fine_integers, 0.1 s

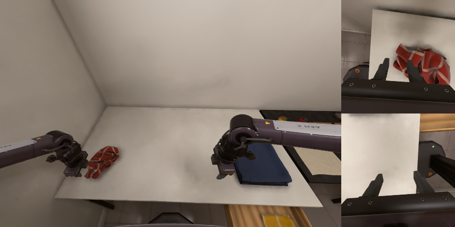R 349 -214 1022, 0 -1 -100, -100 0 0, 70. L 373 480 920, -1 25 -97, 100 1 -1, 40. Base. Head 0 46. Camera 138 2 1606, 69 0 -72, 0 -100 0
34910,-21378,102230,22228,-22132,44,7012,37340,47995,92003,-20764,-20872,-2597,4004,0,0,0,12,7987

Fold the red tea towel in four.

34752,-21476,102271,22239,-22145,32,7012,37302,48255,91821,-21051,-20613,-2621,3704,-20,-14,0,12,8005
